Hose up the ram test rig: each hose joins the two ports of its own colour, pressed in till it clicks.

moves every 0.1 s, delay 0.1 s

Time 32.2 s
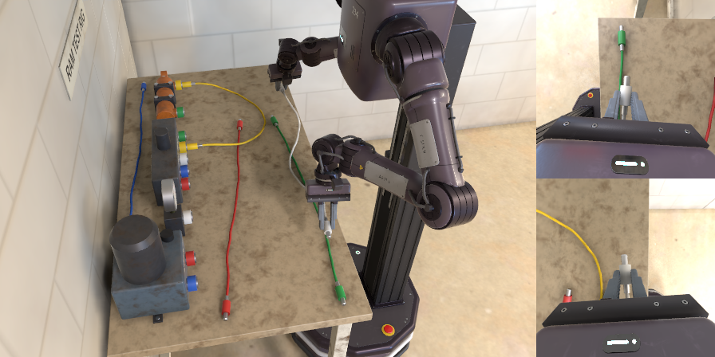C543 R515750634488590541596500528018e609681604 L540750465499592461400498498019e592678416

R472497464499481500500 L466497511501518501500
R473498464499481500500 L466498511499518500500
R474499463500482500500 L468499511498518500500
R475500463500482501500 L469499511497518499500
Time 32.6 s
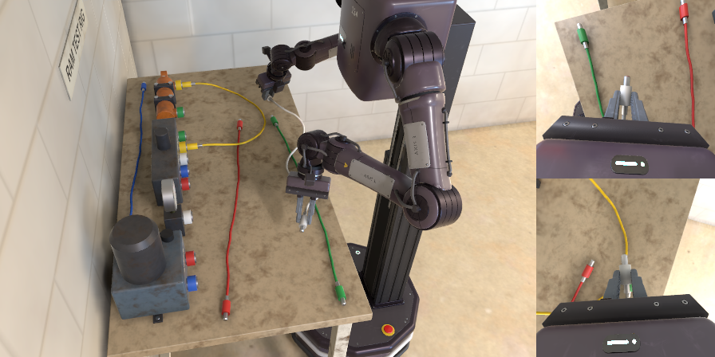C543 R502749618477591535584500555018e602681617 L525749470488592462403498526019e587683420

R476501464499481500500 L469499511497518498500
R476502462499481500500 L469501511498518498500
R477502461500482501500 L470502512498518499500
R478502462500482500500 L470502512499518500500
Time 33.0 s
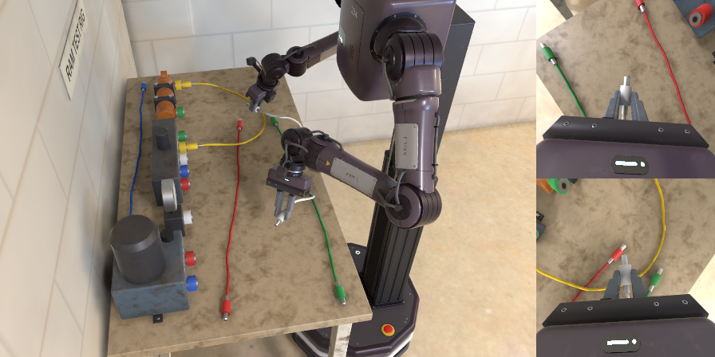C543 R490750602468591528565500576018e590684624 L510749475480591463414502551019e579688425

R478503462499481500500 L470503513501519501500
R478503461499481500500 L471503513501519502500
R479503461499482500500 L471503513501518502500
R479503461499482500500 L472503514502518501500
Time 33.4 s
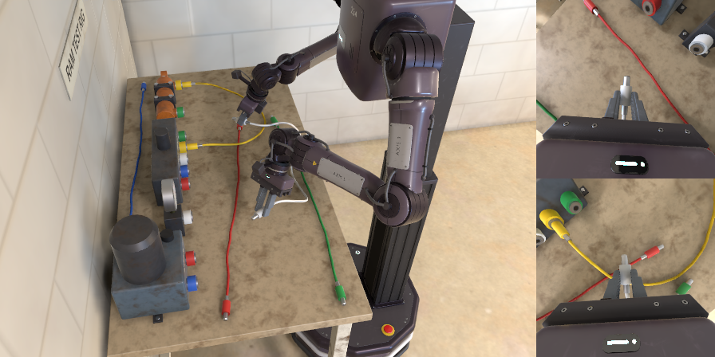C543 R480751585462591517540500591018e579689624 L497751481469590470433501574019e574691430

R479503462500482501500e475512488 L472503514502518501500
R479503462500482501500e475512486 L472504513501518501500
R478504463499481500500e477513480 L470504513500518500500
R476506464499482500500e477513475 L468506512500518500500
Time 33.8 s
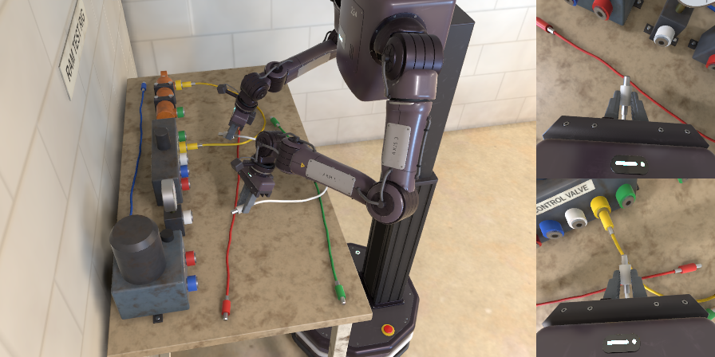C543 R470753568458591506513500599018e568695618 L483753487462591482456499590019e572694435

R474508468500483500500 L467509509500517500500
R474511476500486500500 L469511505500514500500
R474512485500490500500 L471512501500510500500
R477512492499493500500 L476512499500507500500
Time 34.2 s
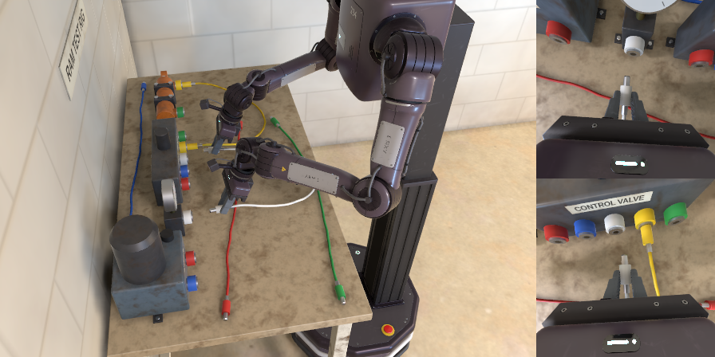C543 R458758556458591496490500599018e558699608 L469758490459591491478500598019e565697443

R482510496499496500500 L481510498500505501500
R491505498500498501500 L490505499
L499501499500501500500
R502499501500500500500
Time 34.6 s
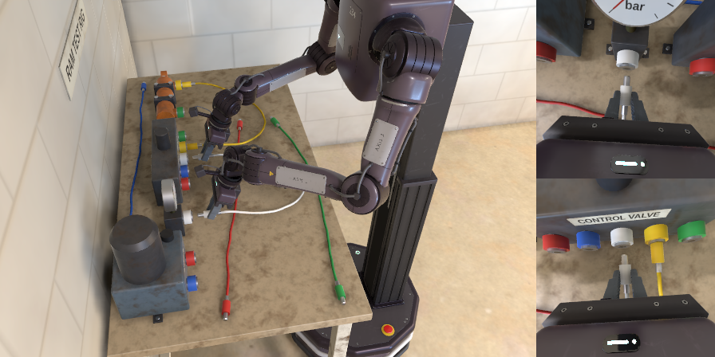C543 R451762554459591493484500599018e551700604 L461762490458591493484500599019e559696445

hold
L501499500
R499499499 L499499500
R496498498 L496499499
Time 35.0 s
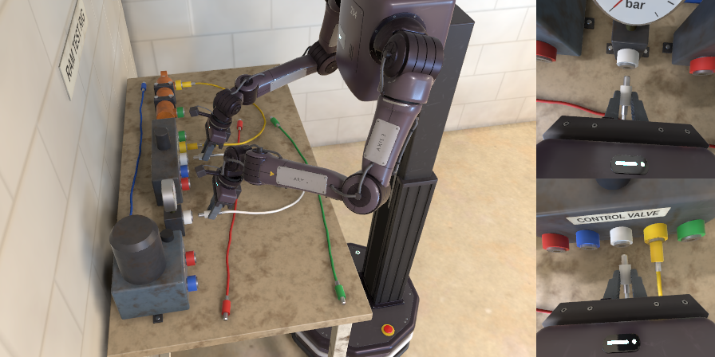C543 R451762554459591493484500599018e551700603 L462762490458591493484500599019e559696445

R494498497501499500500 L494499498
R493499497 L493499498
R493499498 L493499498
R493498499 L493499498e490498502
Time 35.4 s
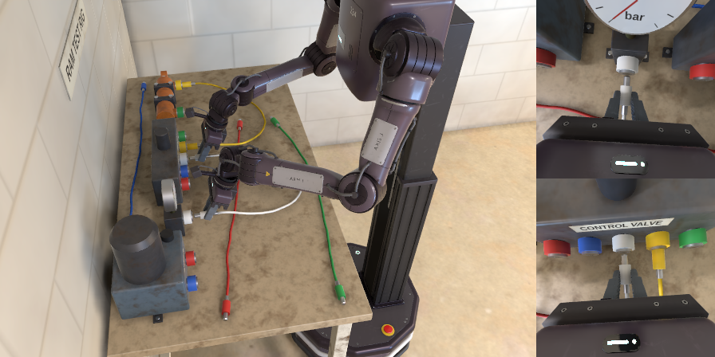C543 R448762553459591493483499598018e548700602 L458762489458591494484500599019e557696446

R493499499 L493499498
R491499498 L491499498
R488499498 L488499498
R483500497 L483499498
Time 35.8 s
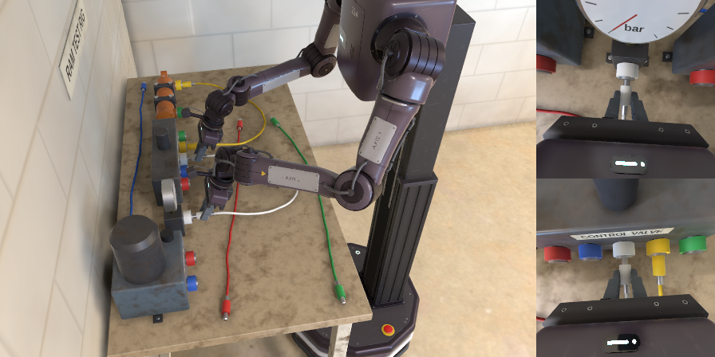C543 R445762553460591494483499598018e545700600 L456762489459591493485500599019e554696447

R480500497 L480499497
R477500496 L477500496
R471500495 L473500496
R472500495 L475499496
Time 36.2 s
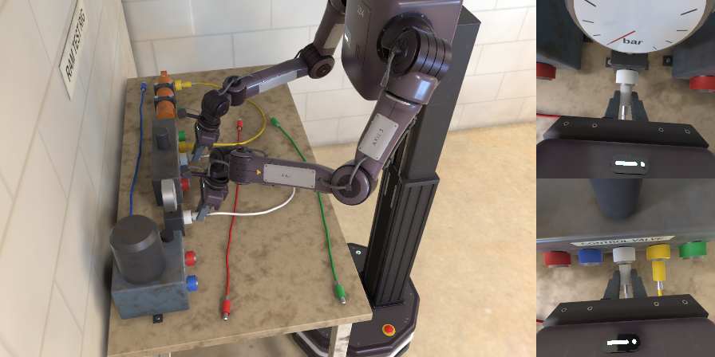C543 R443762552461592494482499598018e541700597 L453762488460592493485501599019e550695451

R476499496 L476499497
R483499497 L482499498
R490499498 L490499499
R497499499498500504500 L497499500
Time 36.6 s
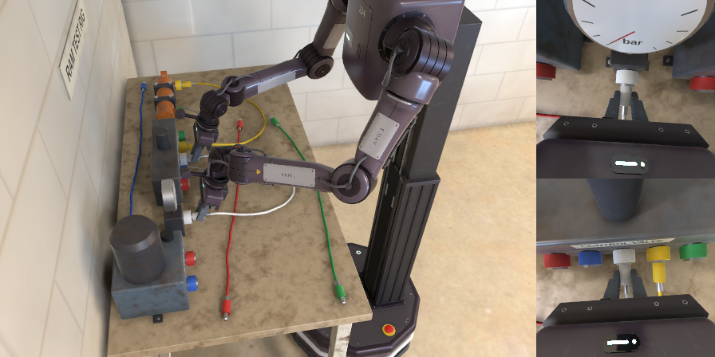C543 R443762552462592495483499599018e540700596 L453762488461592493485501599019e550695451

R503499500 L503499501
R503499500 L503499501
hold
hold
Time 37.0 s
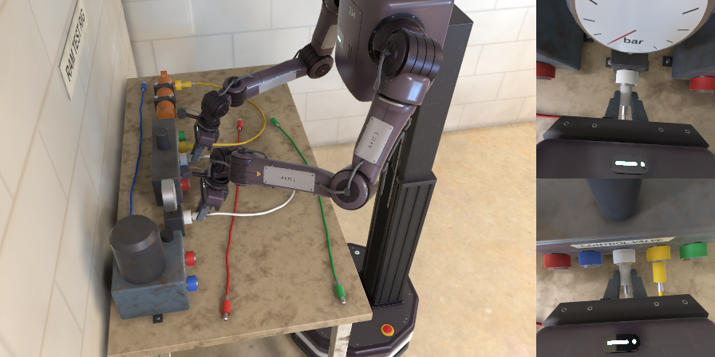C543 R443762552460591494483499599018e544700599 L453762488459591493484500599019e553696448

hold
hold
R503499500500500501522 L503499501500500501522
hold
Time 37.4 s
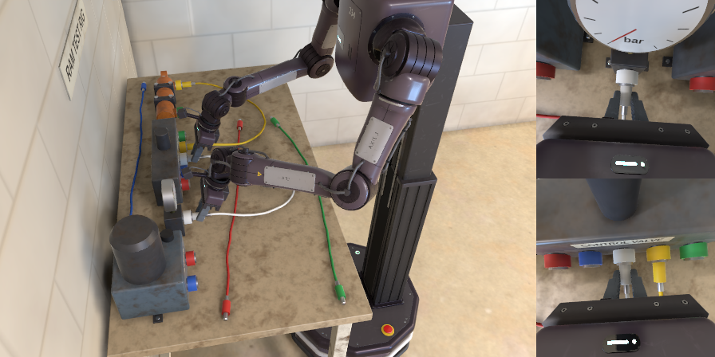C543 R443762552459591494483499599018e544700599 L453762488459591493484500599019e553696448

hold
hold
hold
L500500499
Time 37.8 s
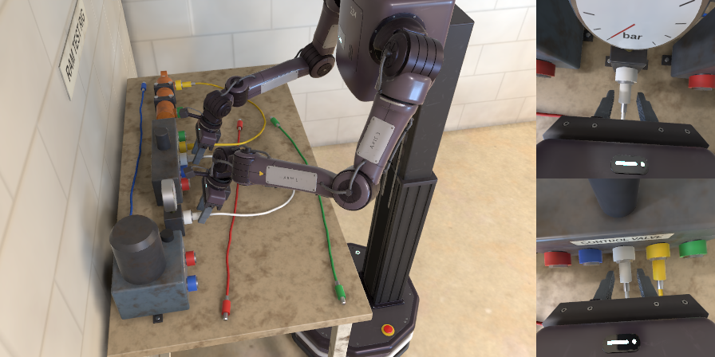C543 R444762552459591494483499599040e545700600 L454762489458591493484500599041e554696448

R502494500 L501495499
R507484501 L505488500
R514475504500502500500 L511480500
R519470509500506500500 L515472499500498500500
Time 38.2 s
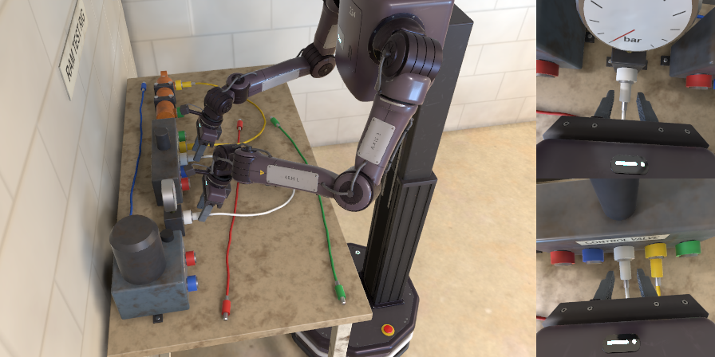C543 R445757553459591494484499599040e546701600 L455758489458591493484500599041e555696447

R519474514499511500500 L516473493500494500500
R516485517499515499500 L514481483500490500500
R513495519500517498500 L510491475500487500500
R512500519500517498500 L507497473500485500500
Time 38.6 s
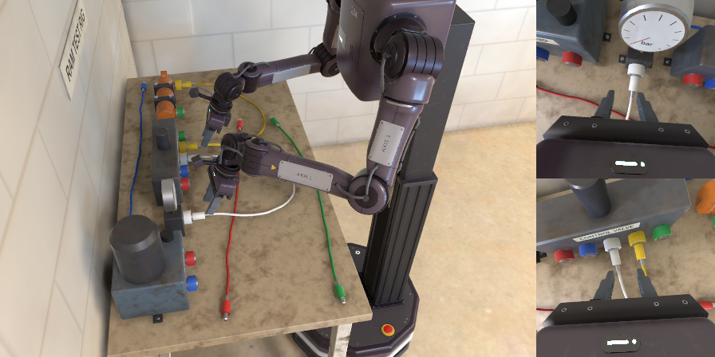C543 R453748559459591500502501600040e554701602 L462748483459591489473500596041e562698447

R511501519499517498500 L506500473500485500500
R512500519499518497500 L507500474499485500500
R513500519500518498500 L508500473499485500500
R513500519500517498500 L508499473500486500500
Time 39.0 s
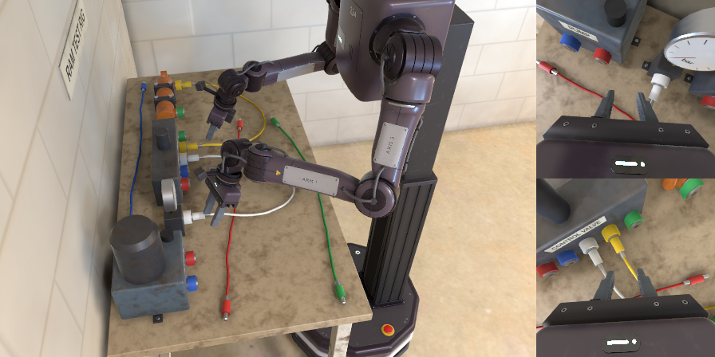C543 R458749568464593510529501596040e558701605 L464749472463591479452500588041e566697444

R513500519500517498500 L508500474500486500500
R512500519500518499500 L507500474500485500500
R512500519501518499500 L507500473500485500500
R512500519501518499500 L507500474499485500500
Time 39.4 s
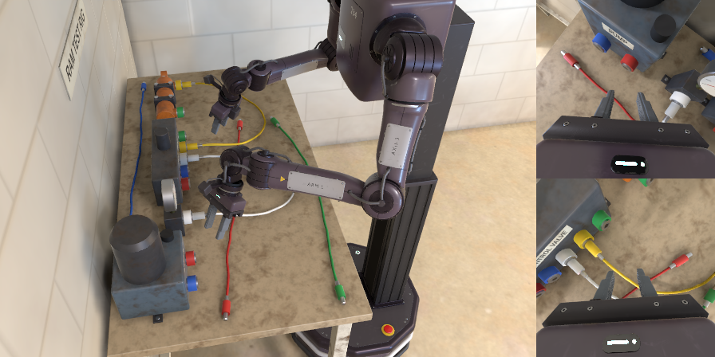C543 R463749576470593519554500584040e560699608 L467749460469591472433500575041e569697443

R512500519501517500500 L508500474499485500500
R512500520502517501500 L508500474500486501500
R512500519502518501500 L508500474500486501500
R513500519502518501500 L508499474500485500500
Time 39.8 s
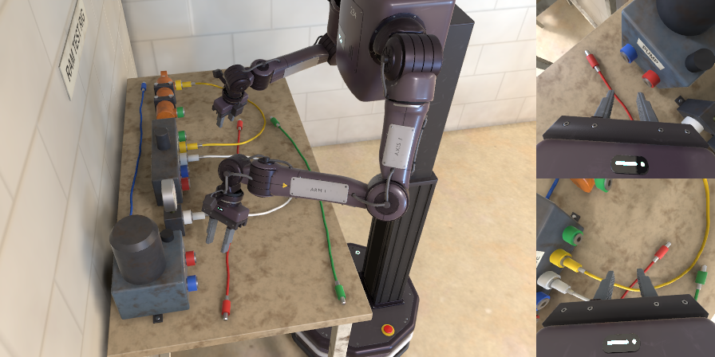C543 R468749585476593528574499567040e560697614 L470749448475590466419500558041e571697441

R513500519502517501500 L508500474500485500500
R512499519502517501500 L508500475499485500500
R512500519502518501500 L508500474499485500500
R512501518502517501500 L507500475500486500500
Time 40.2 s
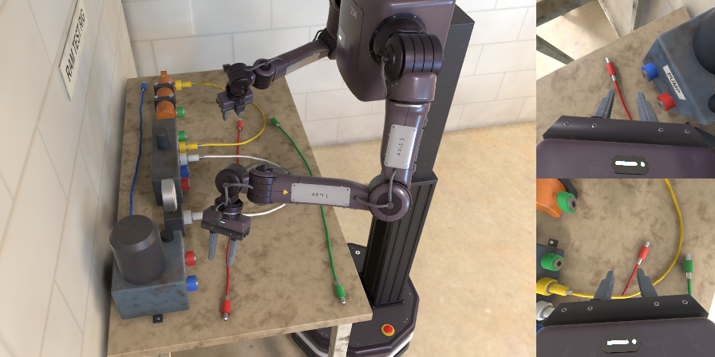C543 R473749593483592536590499544040e560695619 L473749436484590460407500538041e571697441

R512503517502517501500 L507503477500486500500
R511506515502518502500 L507506480500486500500
R509510512501517501500 L506510484500486500500
R507513509501516500500 L504514490500487500500
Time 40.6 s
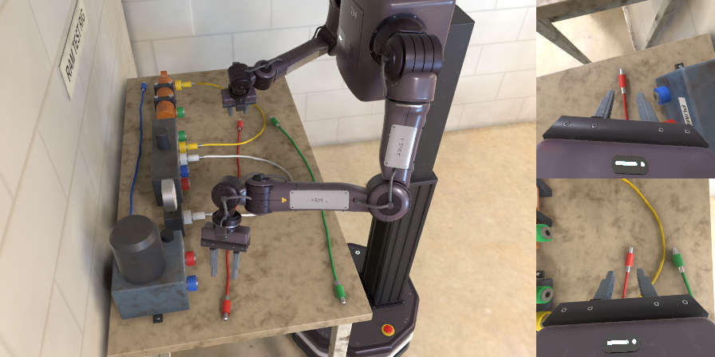C543 R478752600492590542598500519040e560693621 L476752427493591458401500516041e570697441

R505514505501514500500 L503515495499490500500
R503513502500510501500 L502513498499493501500
R502509500500506501500 L502508499500495501500
hold
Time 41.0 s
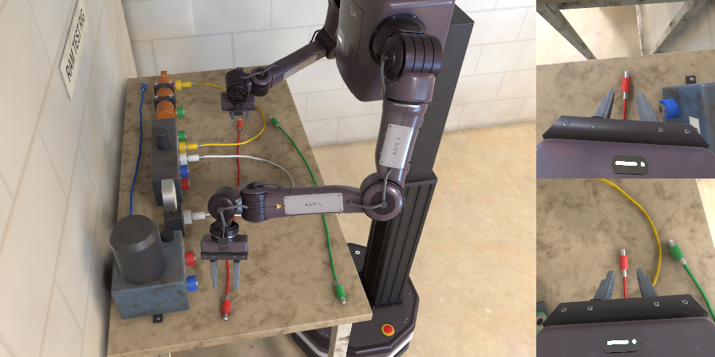C543 R479758602500590543600500500040e558695619 L477758424499590457400500502041e567696441

hold
hold
hold
hold
R500509505499500500500 L500509497
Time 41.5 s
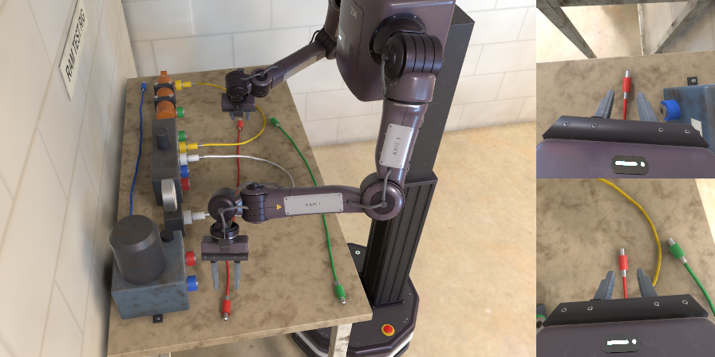C543 R480758602500590544600501499040e558695619 L477758424499590457400500501041e567697441

R499518509 L499518493
R498524511499500500500 L499524490501501499500
R497525512 L499525488e490498500
R498521510 L500521490
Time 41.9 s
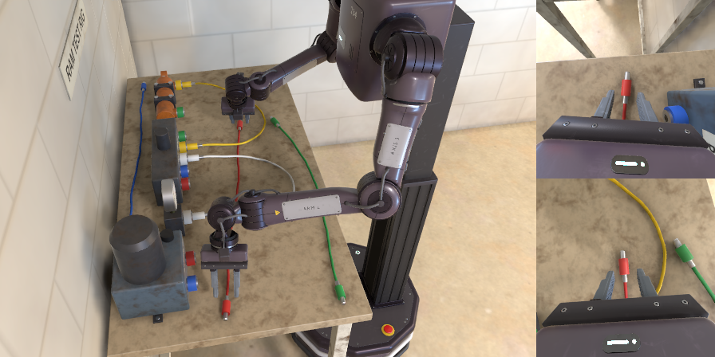C543 R479765606500591542600500499040e559697615 L476765422500591458400500501041e565697442

R500514507 L501514493
R501506504 L501506497
hold
hold
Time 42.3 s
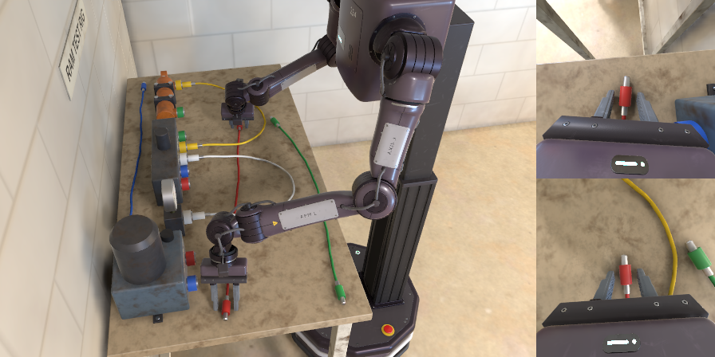C543 R478772609500591542600500499040e560698612 L476772418500591458400501502041e563696442

R501500500500500500460 L501500500500500500460
hold
hold
hold
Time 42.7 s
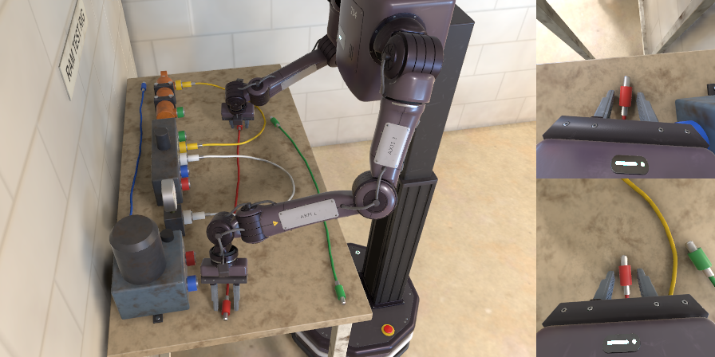C543 R478772609500591542600500499040e560698612 L476772418500591458400501502041e563696442

hold
hold
hold
hold
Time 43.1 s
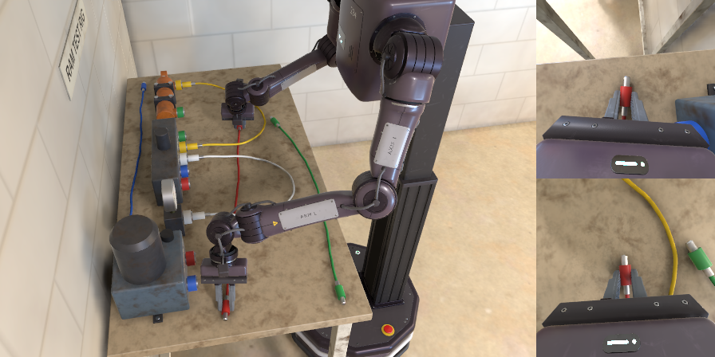C543 R478772609500591542600500499018e560698612 L476772418500591458400501502019e563696442

R501497500 L501497501
R501487498 L501487503
R501476496 L501476505
R501471495 L501470506
R502473494 L501472505
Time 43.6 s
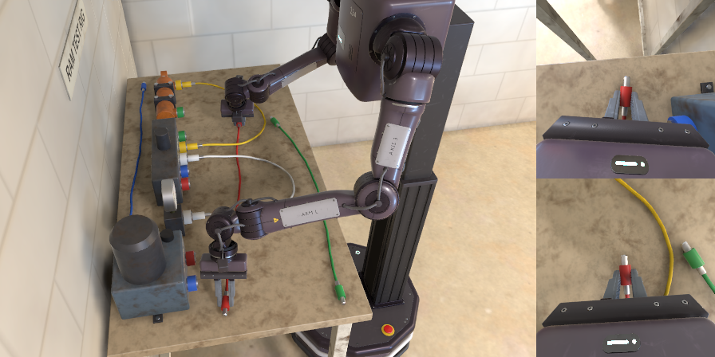C543 R478767608500591542600500499018e560697614 L476767419500591458400500502019e565696442

R501483497 L501483503
hold
hold
hold
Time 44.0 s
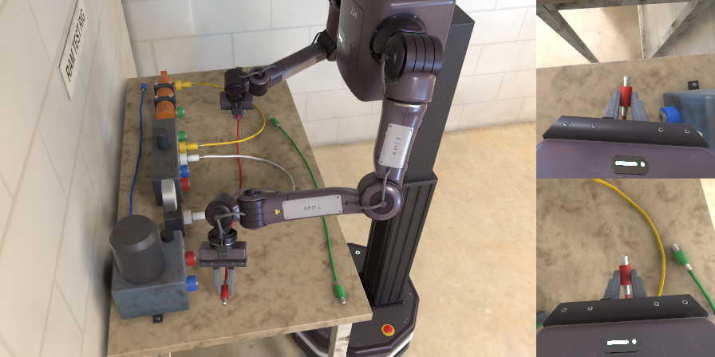C543 R478760607500591542600500499018e559696617 L476760421500591458400501502019e566696441

R499496493499496500500 L501499504500504501500
R497492486499491500500 L502498507500508501500
R496489479500487500500 L503497510500511500500
R494487474500484500500 L503498511500513500500
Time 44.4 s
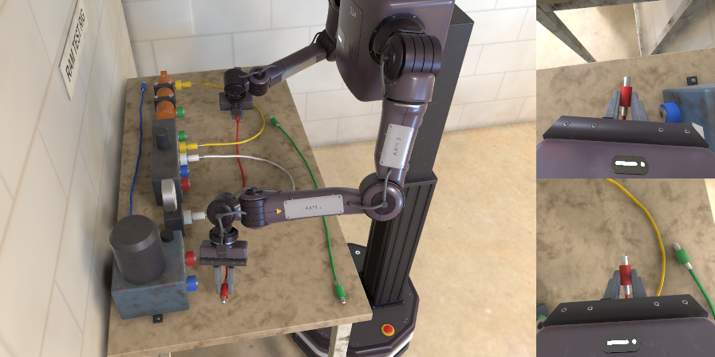C543 R477758604498591542600500505018e559695617 L476759422497591458400500508019e568696441

R493487471500482500500 L502498512500514500500
R493488470500482500500 L502498512500515500500
R494490470499482500500 L501497513501515500500
R495491470499481500500 L503497513501515500500
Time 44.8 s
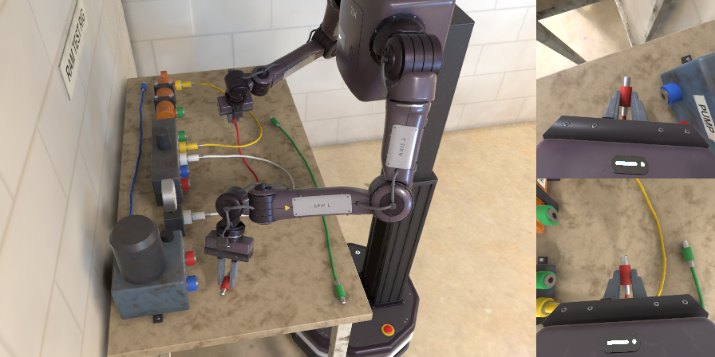C543 R474753591487591540595500531018e555694619 L476759428488590459404500529019e572696439

R496493469499481500500 L503497513500515500500
R496495469499482500500 L503498513500515500500
R496496468499482500500 L502497513500514500500
R498498468500482499500 L502497512500514500500
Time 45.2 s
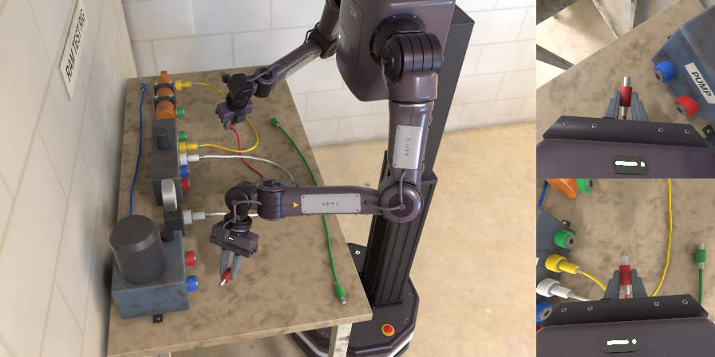C543 R471750578476591535582500557018e551694619 L477758433479591464414500550019e577696438

R498500468500482500500 L502497513501515500500
R499502468499482500500 L503498513501515500500
R500503469499482500500 L503498513500515501500
R500503468499482500500 L503497513500515501500e504496493
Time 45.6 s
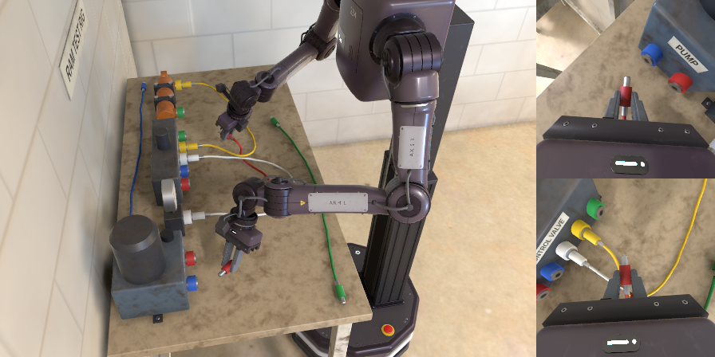C543 R469750564468591527564500577018e547695616 L478757439472591470427500568019e581696438

R500502468499482500500 L503497514500514500500e502497495
R500503468500482500500 L502498513500514500500
R500503468500482500500 L501499513500515500500
R500503468499482500500 L500499513500515500500
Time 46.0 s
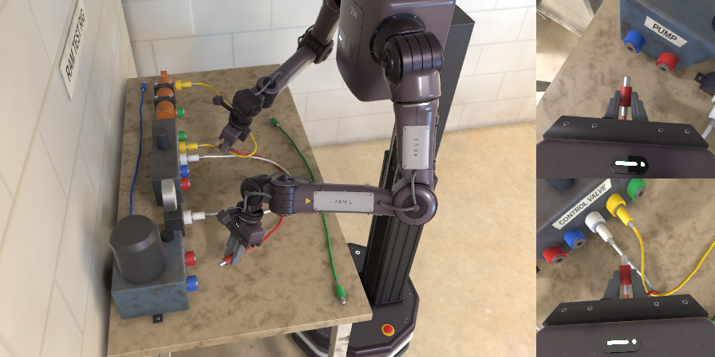C543 R469752550461591517539499592018e544696613 L478756445465591477444500583019e584694435

R500503468499482500500e492503487 L499499513501514500500
R500504468499482499500e491502486 L498500512501514500500
R495506470499482499500e492503483 L494503510500515500500
R490509471499483500500e492504481 L491505508500514500500
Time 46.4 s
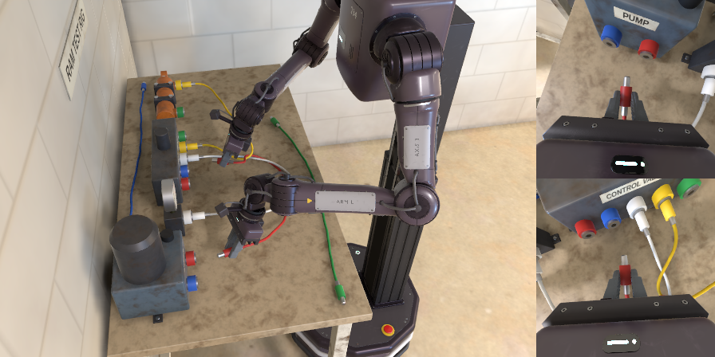C543 R468754535458591505511499599018e540696608 L478756450461591486464499593019e584694434

R484511477499486500500 L487507505500511500500
R480512484499489500500 L484509502500508500500
R480512491499492500500 L484509500500505500500
R482511495499495500500 L486508499500503501500
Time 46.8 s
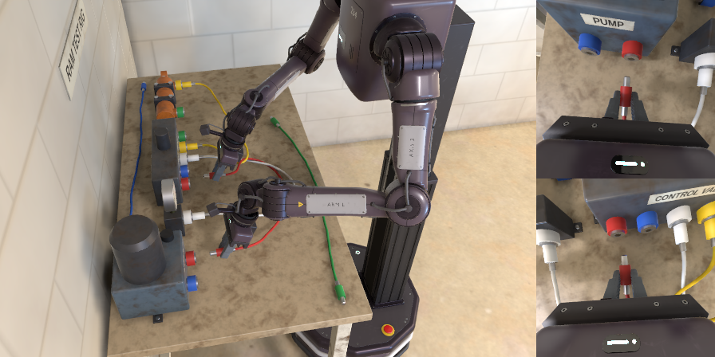C543 R461759525459591495489500599018e536698601 L472760453459591493481499598019e578694434

R490506499 L492504500500502501500
R498500500500500501500
hold
hold
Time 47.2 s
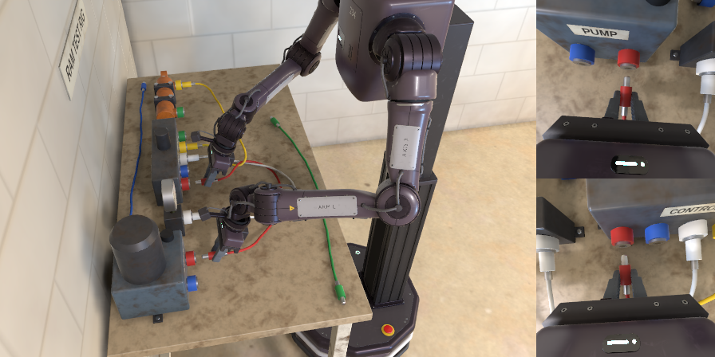C543 R456762524459591493483500599018e534697598 L467762452458591494484499599019e575694434

R500499500
hold
R498499499 L498499500
R495499499 L495499500499501500500
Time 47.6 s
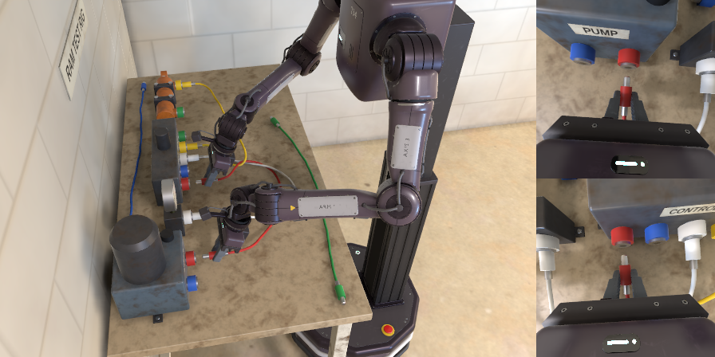C543 R456762524459591493483500599018e533697598 L468762452458591494484499599019e575694434

R493499498499500500500 L493499499
R491499498 L492499499
R491499498 L492499499
R491499498 L492499499
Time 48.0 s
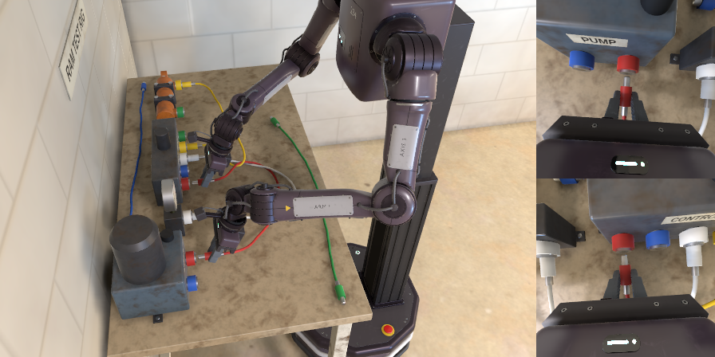C543 R453762523459591493483500599018e532697596 L464762452458591493485500599019e572694435

R492499499 L492500499
R488499498 L491499499
R485499498 L487499498
R481499497 L482499497
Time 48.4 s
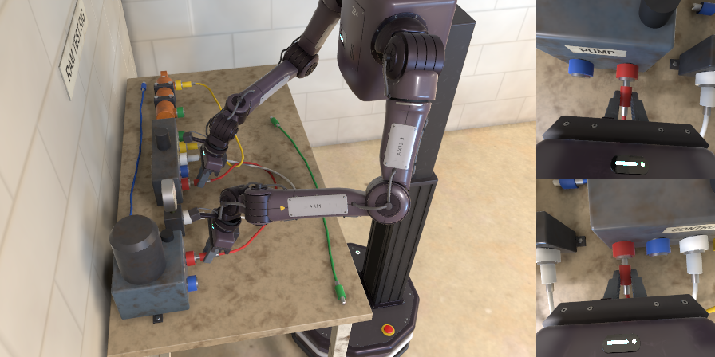C543 R450762523460591493483500599018e530697593 L461762451458591493485500599019e568694436

R479499496 L480499497
R473500495 L476499496
R470500495498501503500 L475500496
hold
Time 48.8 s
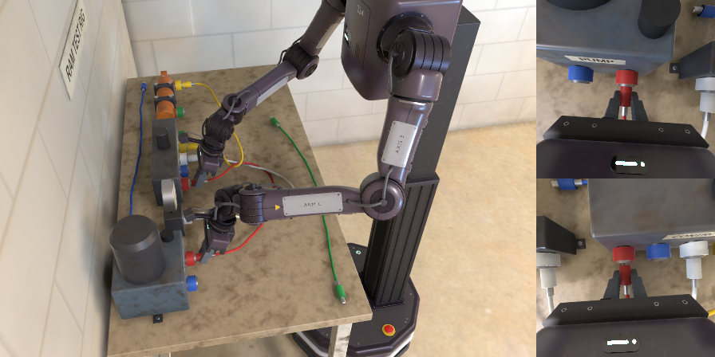C543 R448762523461592494483499598018e528696589 L459762451460591493485501599019e563694438

R478499496 L479499496
R486499497 L487499498
R493499498 L494499499
R500499499 L501499500
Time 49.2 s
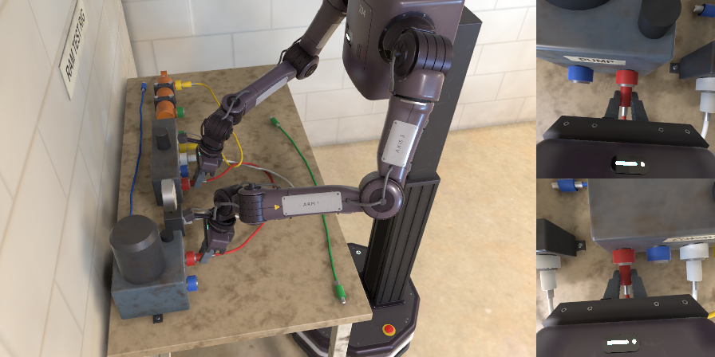C543 R447762522461592494483499599018e527696589 L459762451460591493485501599019e563694438

R503499500 L503499501
L503499501
hold
hold
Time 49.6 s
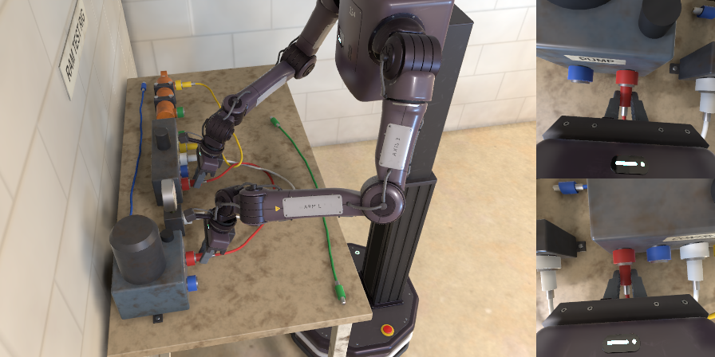C543 R447762522459591493483500599018e529697593 L459762451459591493485500599019e567694437

hold
R502499501500500501522 L503499501500500500522
L503499501
hold
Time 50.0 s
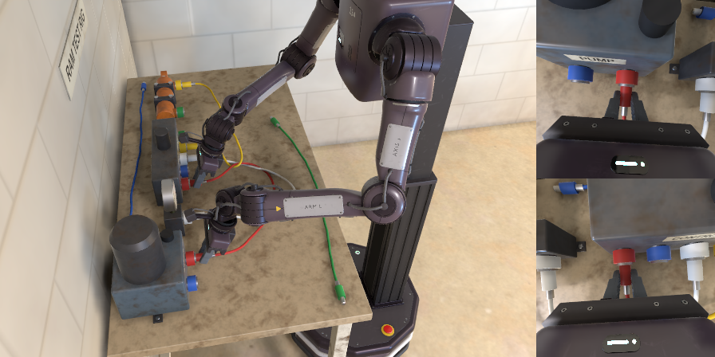C543 R447762522459591493483500599018e530697593 L459762451458591493484500599019e567694437

hold
hold
hold
R501499501 L501498501
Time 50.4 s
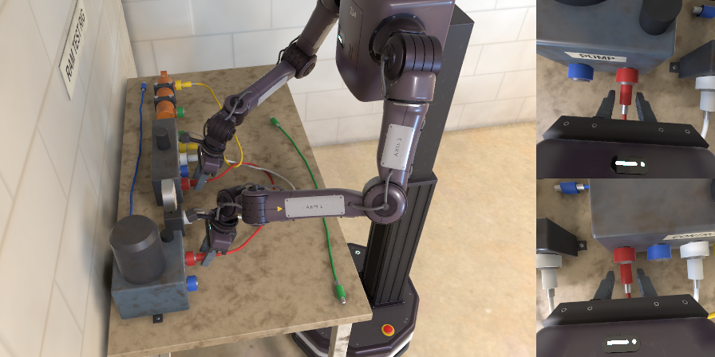C543 R448762522459591493483500599040e530697593 L460762451458591493484500599041e568694436

R504492501 L504489501
R508483502 L511479502e508499497
R514474505500501500500 L521471501500497500500e516501497
R518471509500503500500 L529469499500493501500
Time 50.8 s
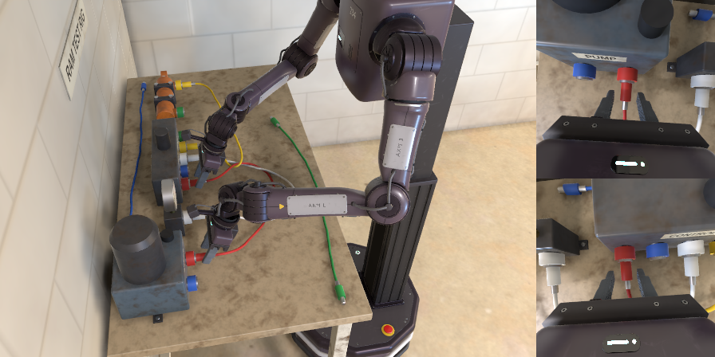C543 R450759523459591493483500599040e531697594 L462758451458591493485500599041e570694436

R522477519500507501500 L534479497499489502500
R525486529499511502500 L536491494499484503500
R526494535499513503500 L535498492499482504500
R525499537500514504500 L534499492499483505500
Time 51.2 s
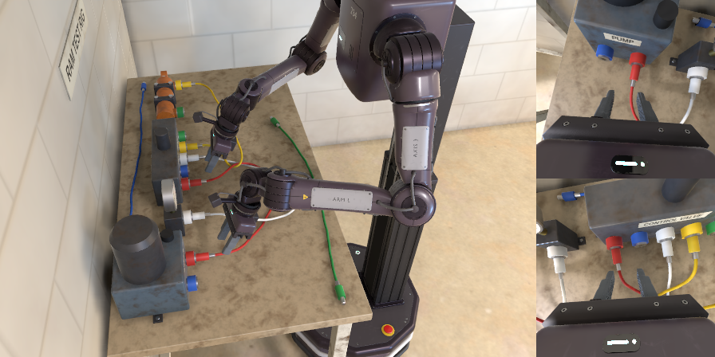C543 R459749530457590497493501600040e539698603 L476749450457589486468500595041e584693434

R524500538500514505500 L534499492498483505500
R524500538500515505500 L534500492498483505500
R525500538500515504500 L535500492497483505500
R526500538501515504500 L536499492497483504500
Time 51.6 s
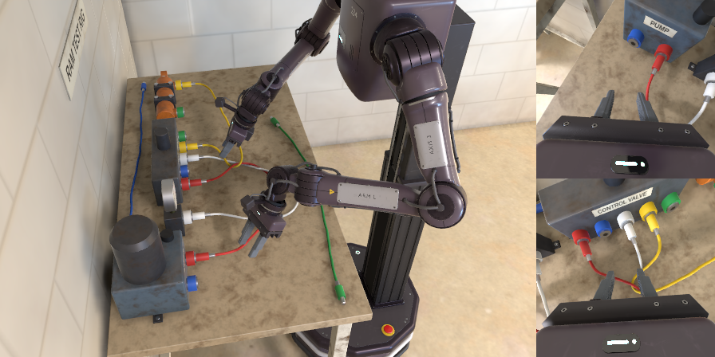C543 R470748547451587506515501599040e542691621 L491749446456586472444498583041e594683422

R526500538502515503500 L536499491498482503500
R526500539503515501500 L536500491498482501500
R528501538503515499500 L537500491498482500500
R528500538502515499500 L538500492499482499500
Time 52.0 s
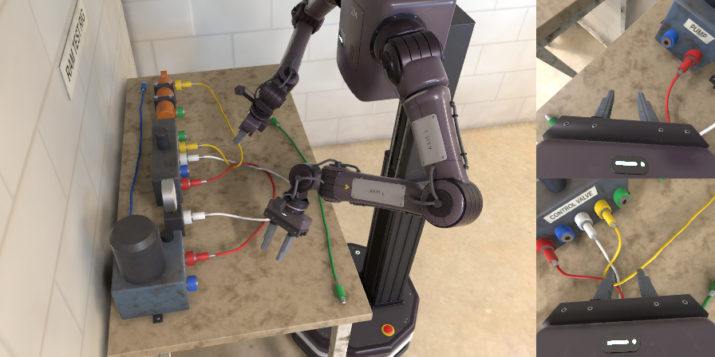C543 R481748564450585520538500593040e538679634 L507749442462583458424499565041e591671411

R529500538502515498500 L538500493500482498500
R529500538501515497500 L538501495501482498500
R529501537499515497500 L538501495503482498500
R529501536498514497500 L538501495504483498500
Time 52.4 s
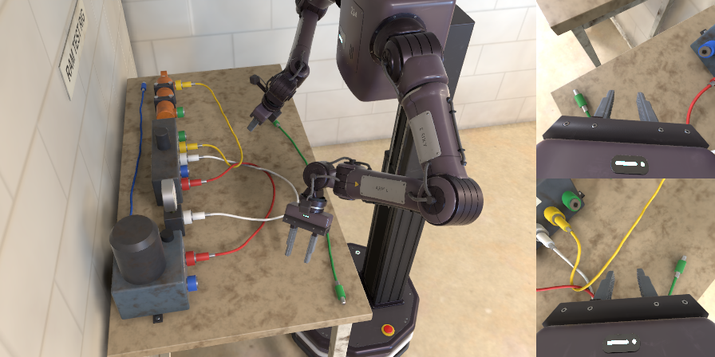C543 R494749580459585532558497581040e544672642 L523749438477583450409500542041e589665407

R528501535498514497500 L538501495505484498500
R527501534497514498500 L535501495505484499500
R526503531496514499500 L533504496505483499500
R524506529496514500500 L530506496505483500500
